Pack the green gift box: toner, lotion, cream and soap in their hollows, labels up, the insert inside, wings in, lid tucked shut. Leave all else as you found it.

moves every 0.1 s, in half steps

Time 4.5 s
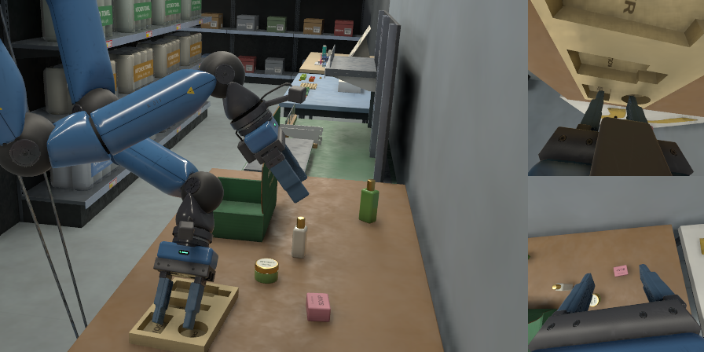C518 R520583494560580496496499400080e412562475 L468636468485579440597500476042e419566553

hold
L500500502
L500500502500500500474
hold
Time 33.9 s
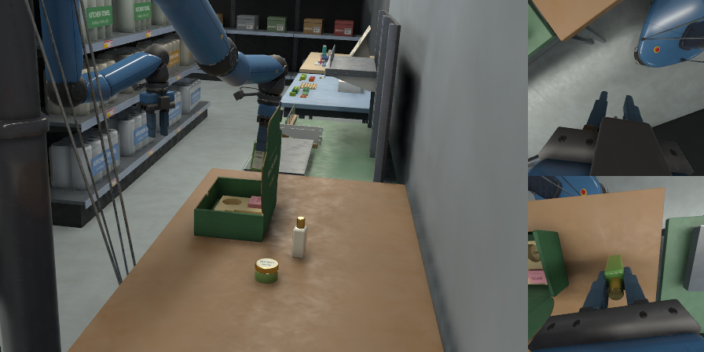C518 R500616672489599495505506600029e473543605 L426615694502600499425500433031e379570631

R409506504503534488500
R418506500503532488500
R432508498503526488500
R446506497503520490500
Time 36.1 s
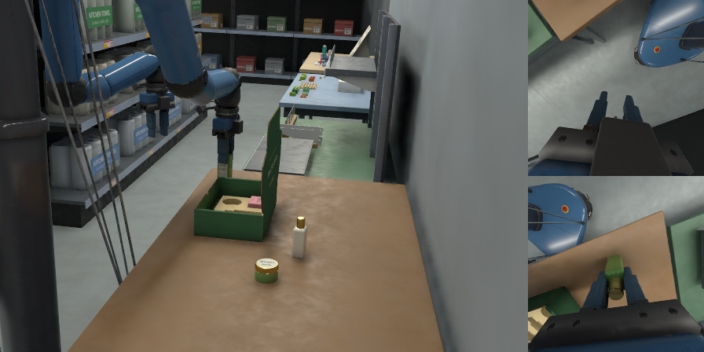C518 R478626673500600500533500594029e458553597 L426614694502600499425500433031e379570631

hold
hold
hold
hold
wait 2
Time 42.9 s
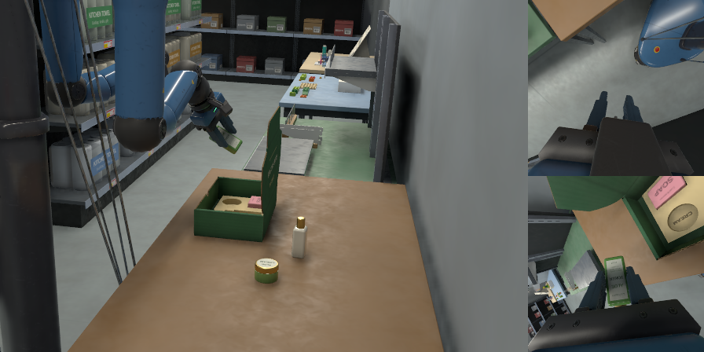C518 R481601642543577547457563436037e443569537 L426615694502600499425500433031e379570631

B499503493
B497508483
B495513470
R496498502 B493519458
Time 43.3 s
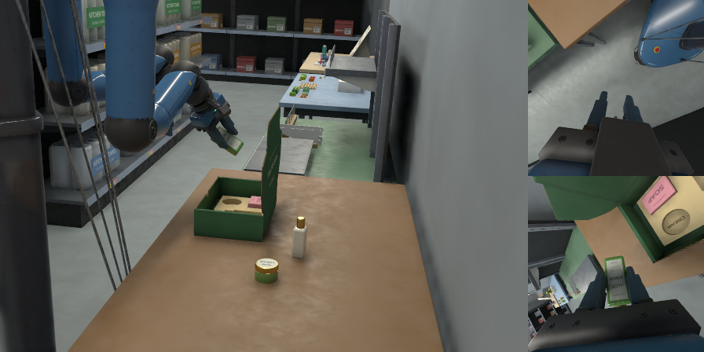C518 R482601639546577544452563439037e438569537 L430614694501600499421500439031e379570634

B491524447
B490528439
B490530433
B490532428
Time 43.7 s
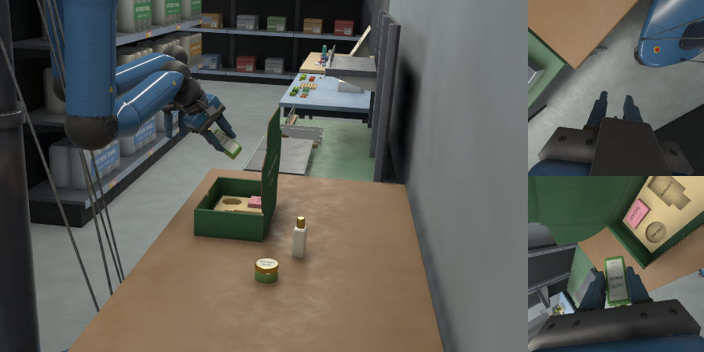C518 R481601629554577534441563449037e420569537 L441614694501600498411500455031e379570643

B490533425
B490533425
B490532428
B490530432
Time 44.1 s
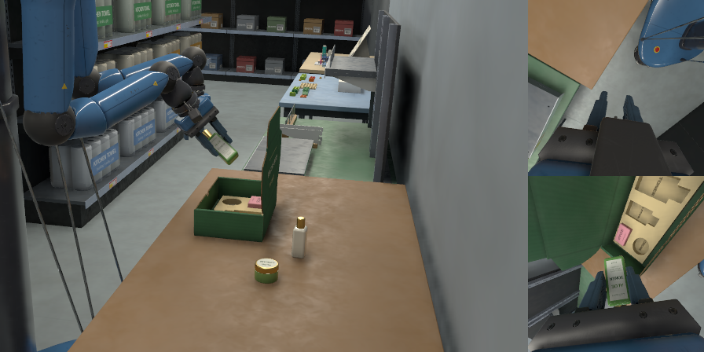C518 R479601618560577521431563464037e398569542 L454614690501600498403500476031e383570655

B491527438
B492524446
B493519457
B495514468
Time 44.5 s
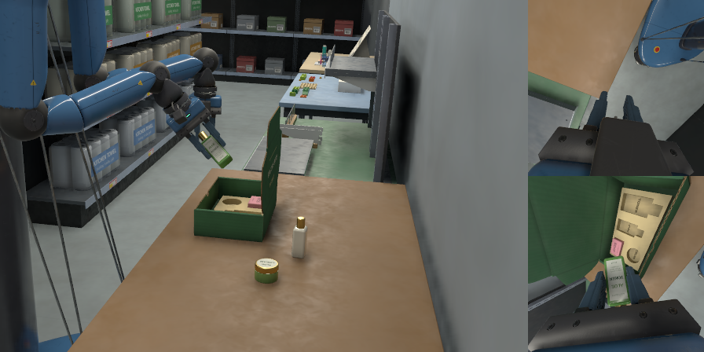C518 R475601611563577512427563475037e383569549 L462615686500600498400500491031e387570663

B497509480
B499504491
hold
hold
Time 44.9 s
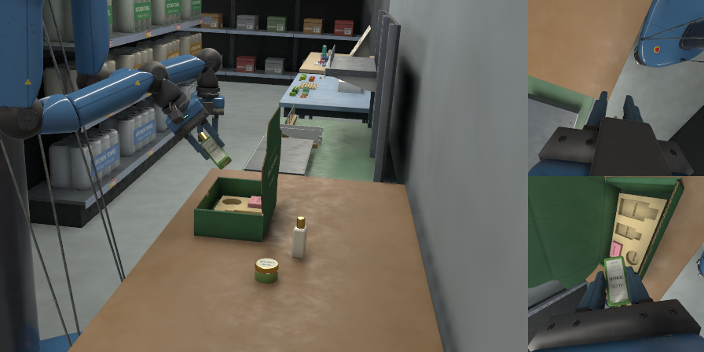C518 R475601610563577510426563477037e380569551 L464615685500600498400500494031e388570665

hold
hold
hold
R511508485482488498500
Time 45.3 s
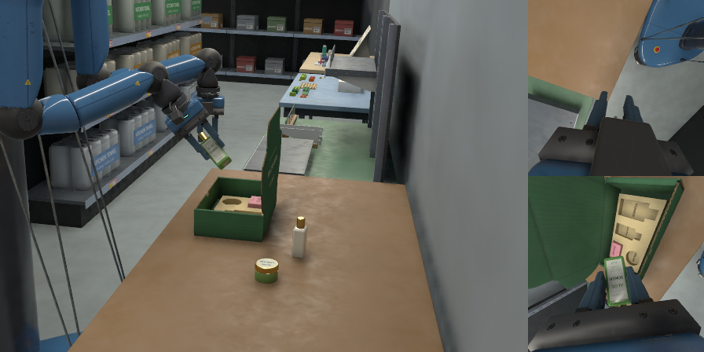C518 R475601609563577509427563475037e380569551 L464614685500600498400500494031e388570664

R523518466462472496500
R532524453446460495500
R539528443434452496500
R542534440428446499500
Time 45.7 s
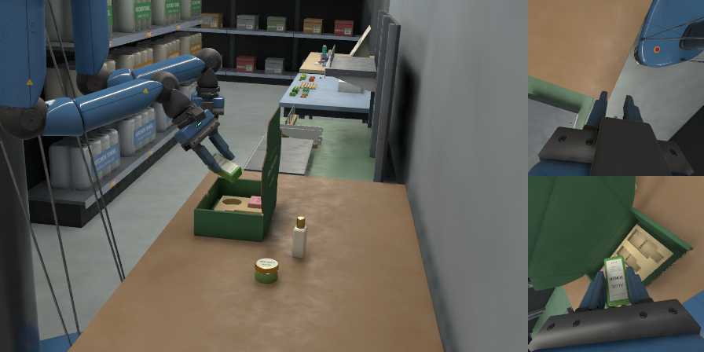C518 R483607598563577496444543429037e381569553 L464614685500600498400500494031e388570664

R540536439427444505500
R535542443427446509500
R531548451433450510500
R526548462449460509500
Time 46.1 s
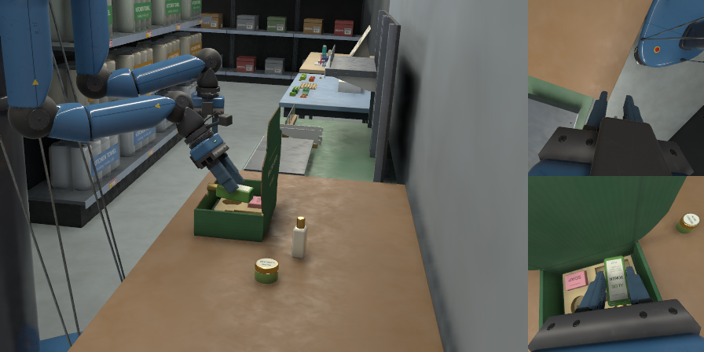C518 R491617586562576481477495403037e385570556 L464614685500600498400500494031e388570664

R517544473467474507500
R507526487484488503500
hold
hold
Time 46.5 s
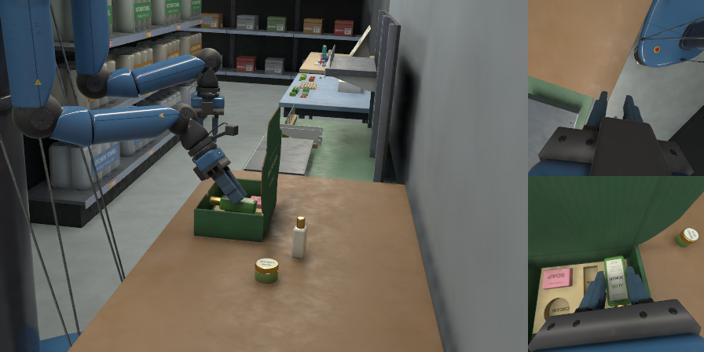C518 R492622584563575478485483403037e387570557 L464614685500600498400500494031e388570664

hold
hold
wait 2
R502514496
R503528494
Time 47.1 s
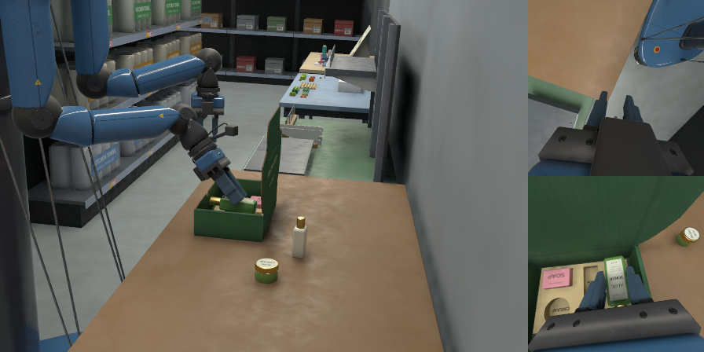C518 R492623583562575478485484403037e387570557 L464614685500600498400500494031e388570664

R502530496
R502526498
R504516498
R506504501
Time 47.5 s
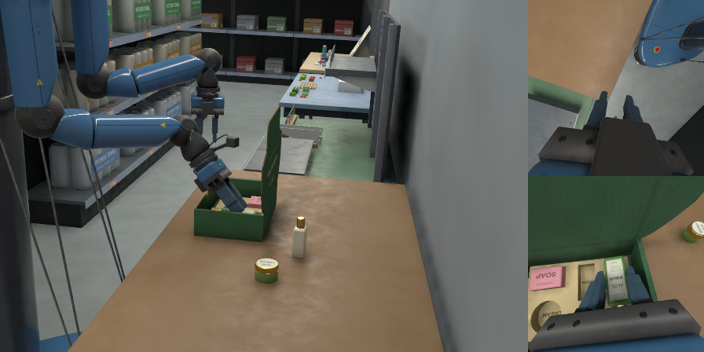C518 R493629583563575478485484403037e388570558 L464614685500600498400500494031e388570664

R504500504502500498500
R501502506507500495500
R498508502517500488500
R494514495528500484500
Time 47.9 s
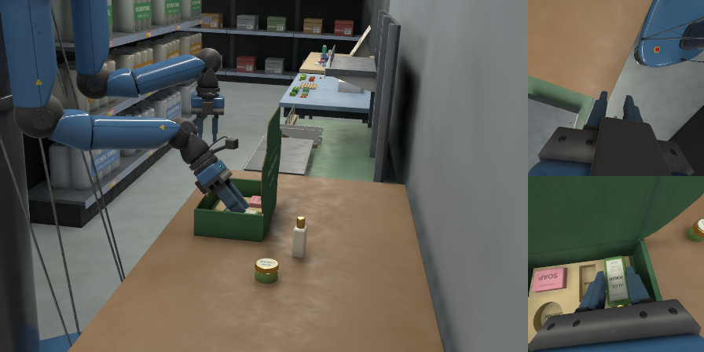C518 R494630583566573482484491402037e386570557 L464615685500600498400500494031e388570664

R495514493521500490500
R498512496
hold
hold
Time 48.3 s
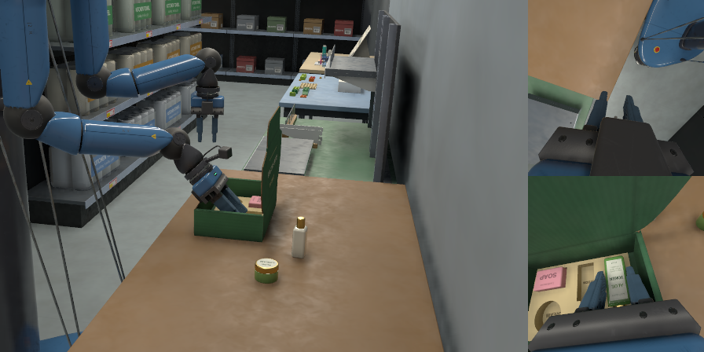C518 R493633582569571489484501401037e383570555 L464614685500600498400500494031e388570664

hold
hold
R498500500500500498511
hold
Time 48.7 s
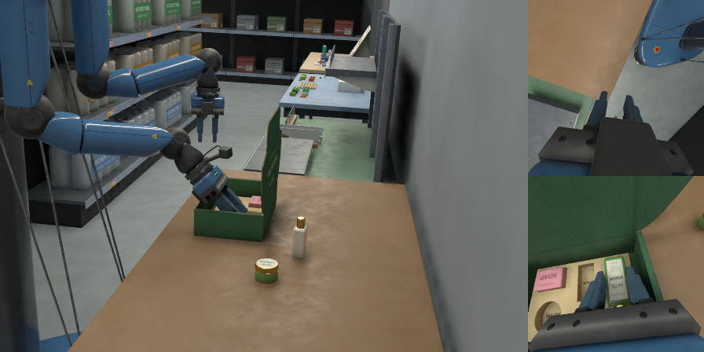C518 R493633583570571489484501401037e383570555 L464614685500600498400500494031e388570664

R500500500500500500500
R500500500
hold
hold
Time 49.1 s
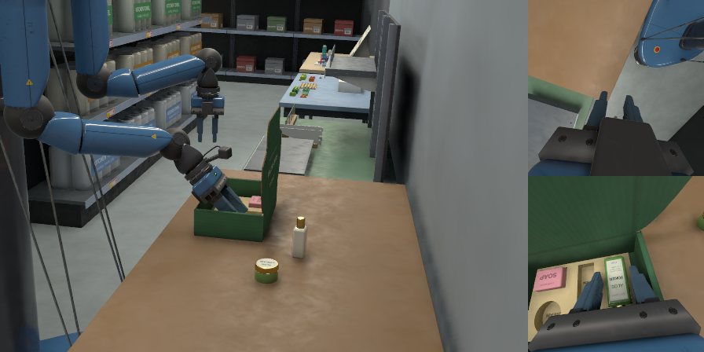C518 R493633583570571489484501401048e383570555 L464614685500600498400500494031e388570664

R494476499
R490452499
R489442489502506502500
R490442473506512503504
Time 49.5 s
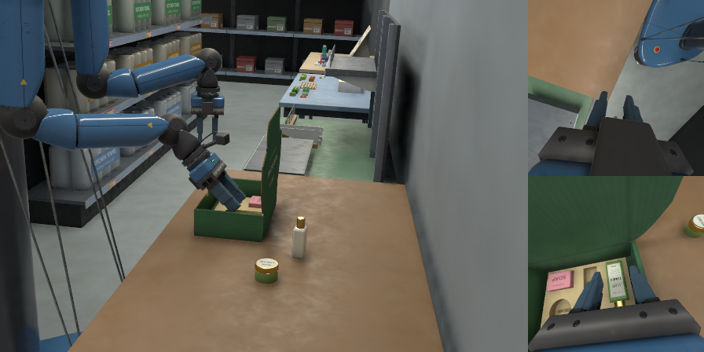C518 R491623581569572488481502402048e380569554 L464614685500600498400500494031e388570664

R493446449514524501500
R495454427520536502500
R500462412522540502500
R503470404524542504500
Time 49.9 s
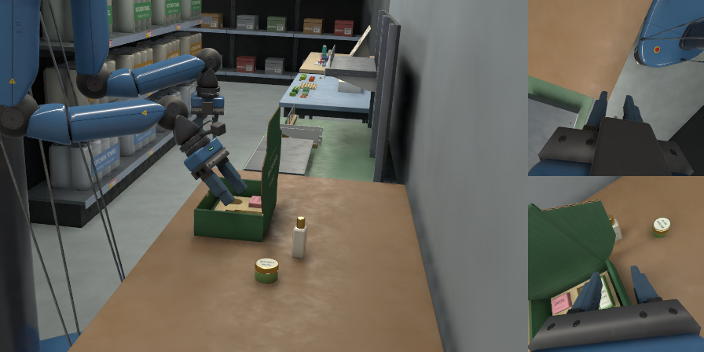C518 R490613564563575482456516412052e376569554 L464614685500600498400500494031e388570664

R511474405526546504500
R520476409528550507500
R540478419531554511500
R558482435533556513500
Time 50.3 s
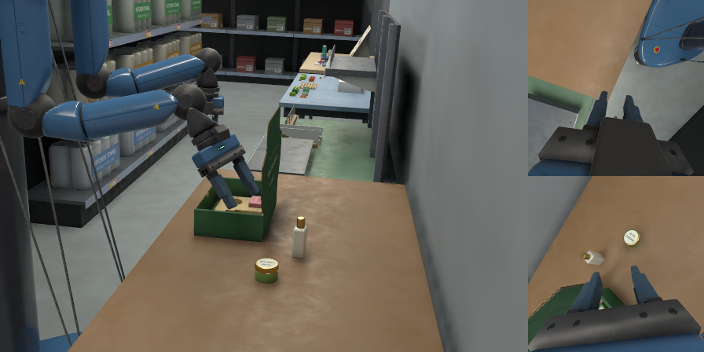C518 R497608545551583478425530441052e385570557 L464614685501600498400500494031e388570664

R574490457532552519500
R585494476532548523500
R589500496532548527500
R583506512529548531500
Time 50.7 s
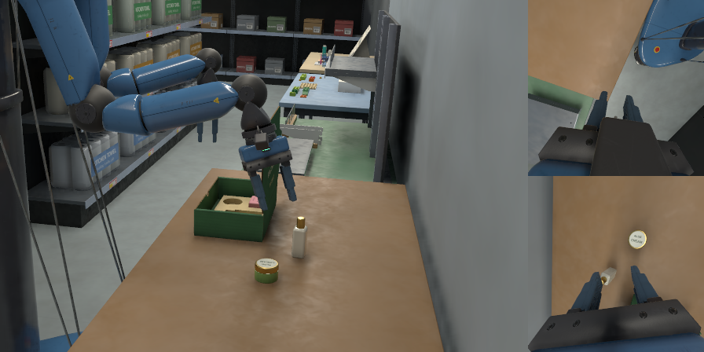C518 R515608541527595486405524480052e416565555 L464614685500600498400500494031e388570664

R568512528527548533500
R551518539527546533500
R532524543522540526500
R516526540512530517500
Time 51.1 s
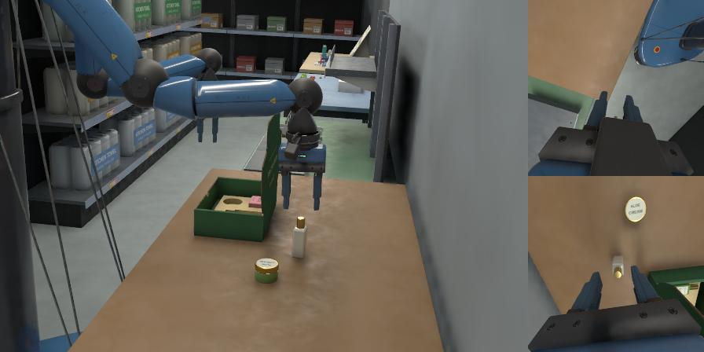C518 R525613549502600498401503515052e442550554 L464615685500600498400500494031e388570664

R506518527507518509500
R501506510
hold
R498500498500500500500
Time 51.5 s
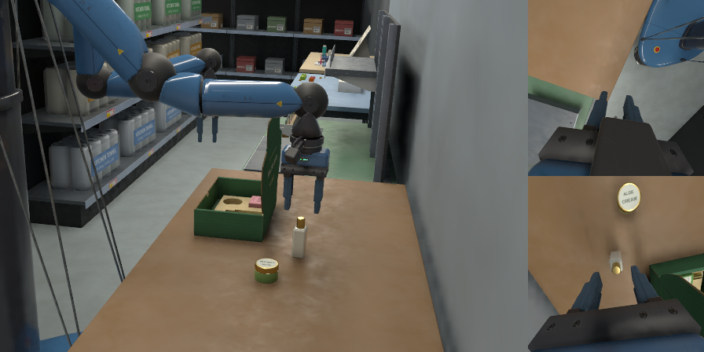C518 R526614552500600500402500520052e446547555 L464614685500600498400500494031e388570664

hold
hold
hold
R500520500500502500500
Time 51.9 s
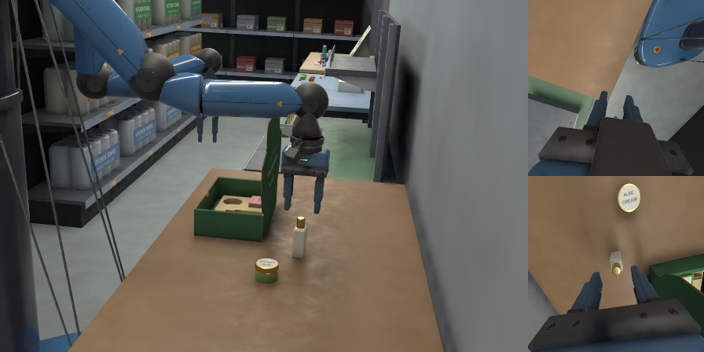C518 R526615551500600500402500521052e446547555 L464614685500600498400500494031e388570664

R498542500498506500500
R498550500498506500500
R500548500
R500544500
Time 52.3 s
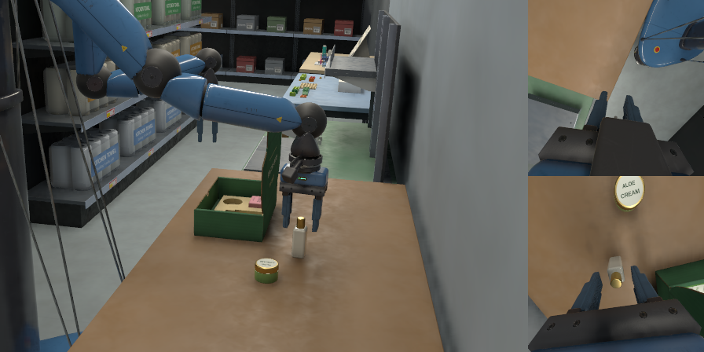C518 R525626551499600499403500524052e449545555 L464614685500600498400500494031e388570664

R500536500
R498520500
R498506500
hold
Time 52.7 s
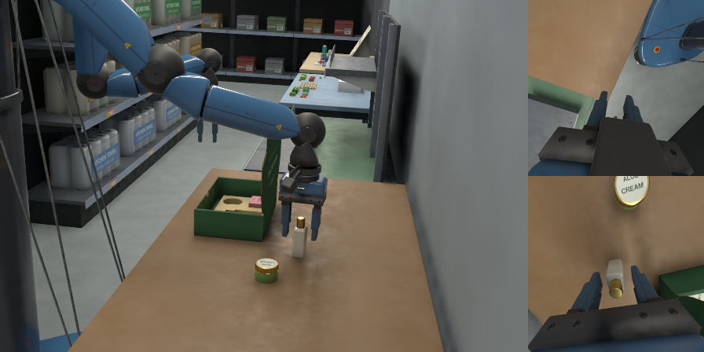C518 R525630551500600499403500524052e450544555 L464614685500600498400500494031e388570664

R500498500500500500471
hold
hold
R500500500
hold
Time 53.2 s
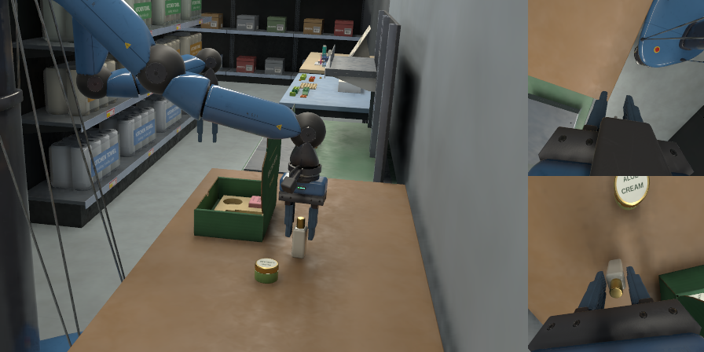C518 R525630551500600499403500524031e451544555 L464614685500600498400500494031e388570664

hold
hold
hold
R500478500500500500495
R502460500500496500500
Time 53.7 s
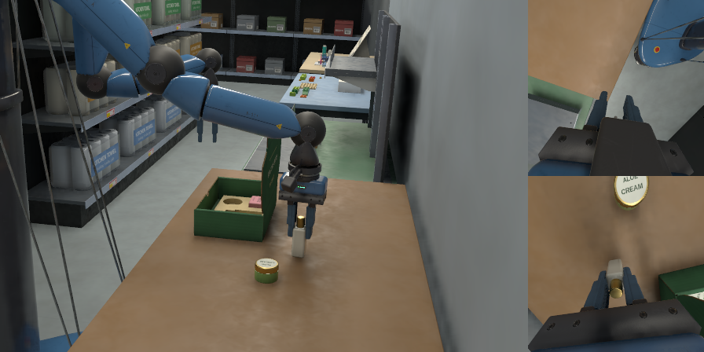C518 R526628551500600499403500524027e450544555 L464615685500600498400500494031e388570664

R502460500502474500500
R502468502502446500500
R502482502500426500500
R500494502500416500500
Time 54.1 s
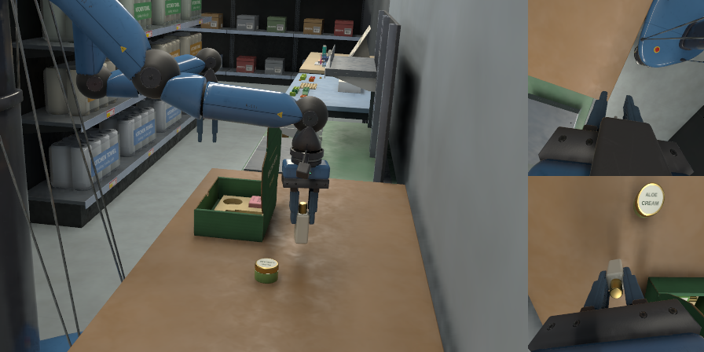C518 R526621552500600500401500487027e448546555 L464614685500600498400500494031e388570664

R500498500500412500500
R498500500500416498500
R498502498500434498500
R498504498500454500500
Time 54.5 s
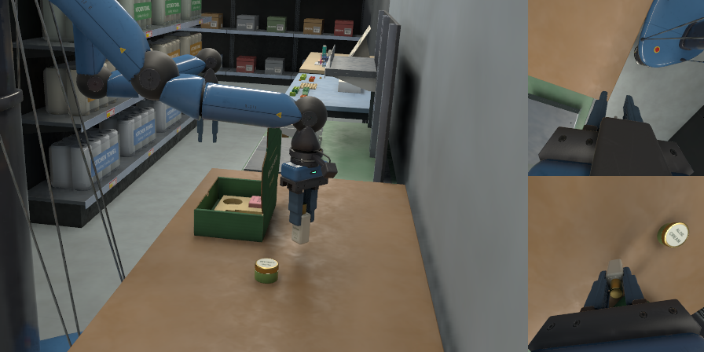C518 R526622552500600500425500434027e447547555 L464615685500600498400500494031e388570664

R498502498500476500500
R500500500500492500500
hold
R500498500
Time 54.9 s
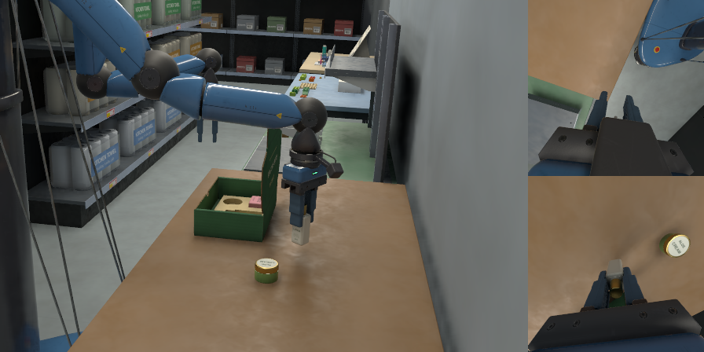C518 R526622551500600500433500426027e448546555 L464614685500600498400500494031e388570664

hold
hold
hold
R498512500
R498524502
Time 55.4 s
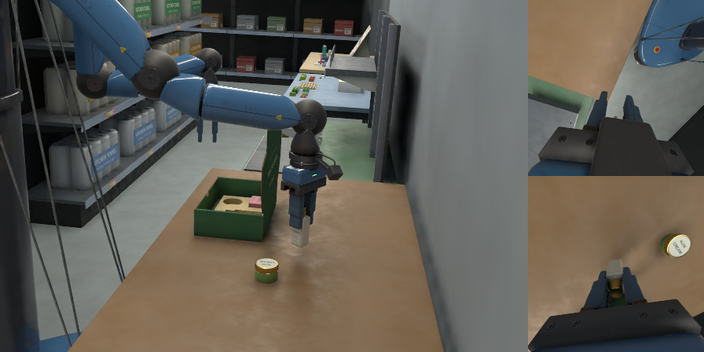C518 R525624551500600500433500426027e448546555 L464614685500600498400500494031e388570664

R500526502500498500500
R500524500
R500520500
R500516500
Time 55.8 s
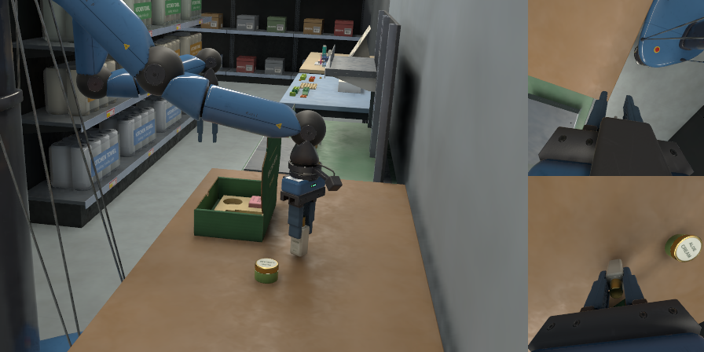C518 R526629552500600500434500425027e450544555 L464614685500600498400500494031e388570664

R500508500
hold
hold
R500500500500500500525
hold
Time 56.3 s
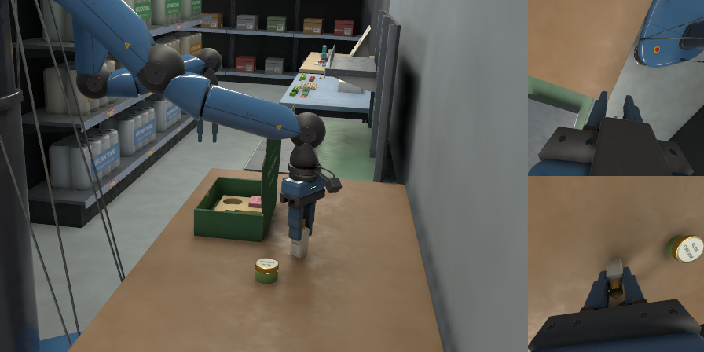C518 R526630552500600500434500425027e451543555 L464614685500600498400500494031e388570664

hold
hold
hold
hold
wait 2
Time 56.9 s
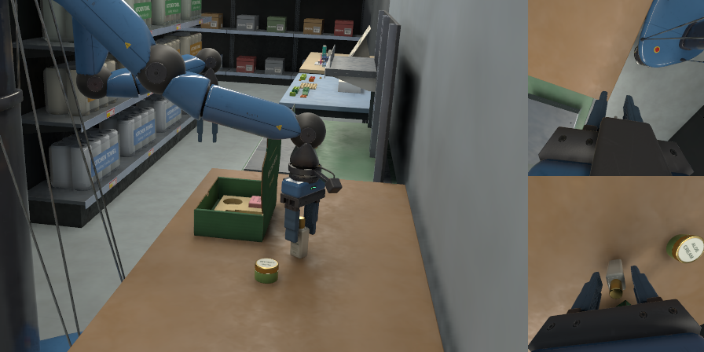C518 R526630552500600500434500425052e451543555 L464614685500600498400500494031e388570664

R498476500
R498450500502502500500
R498442500508510501500
R496446498514520499504
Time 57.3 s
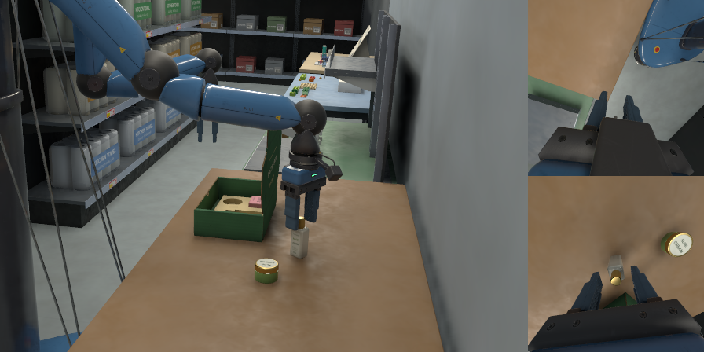C518 R526621552500600503431502427052e447547554 L464614685500600498400500494031e388570664

R492460495528534497500
R493474493541550494500
R489488489545558496500
R485498487546560498500
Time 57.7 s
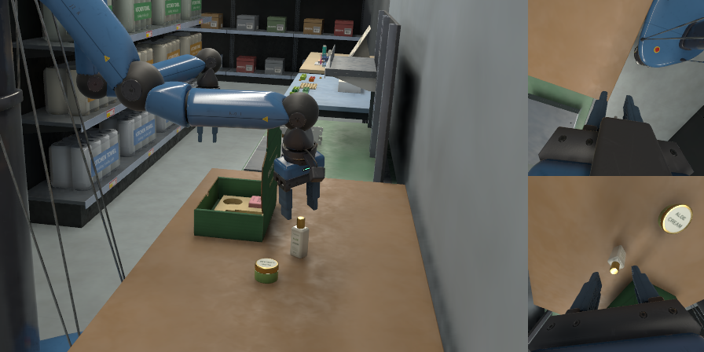C518 R524615550509596527412520458056e440552548 L464614685500600498400500494031e388570664

R483504484546562500500
R483506484544564504500
R484510482541566508500
R482514478541568510500
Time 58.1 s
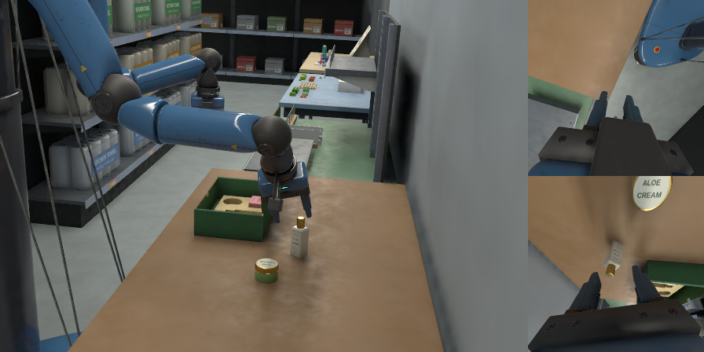C518 R520616546527583549404523513056e429558543 L464614685500600498400500494031e388570664

R482520476541568514500
R484526478537564515500
R488526483529552513500
R493522489519536508500
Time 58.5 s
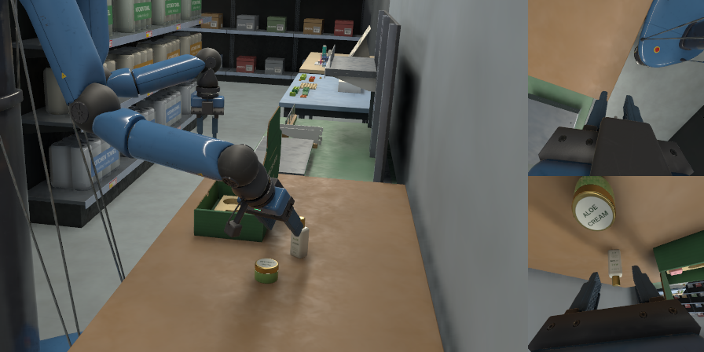C518 R517622542544572554420504560056e420562542 L464614685500600498400500494031e388570664

R497512494510518505500
R500504498502506502500
hold
hold
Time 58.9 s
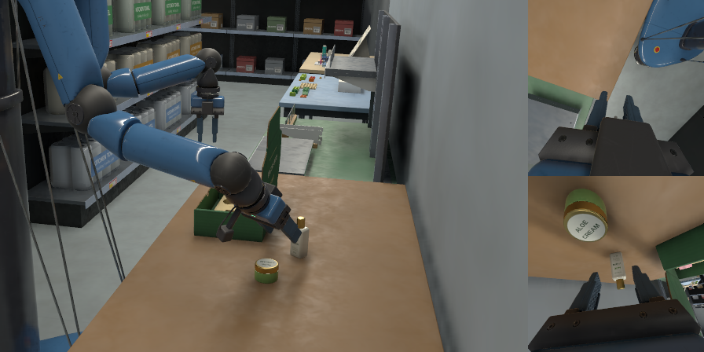C518 R516623541547571553425500567056e418563542 L464614685500600498400500494031e388570664

hold
hold
hold
R507514513500502500500
R516530526500504500500
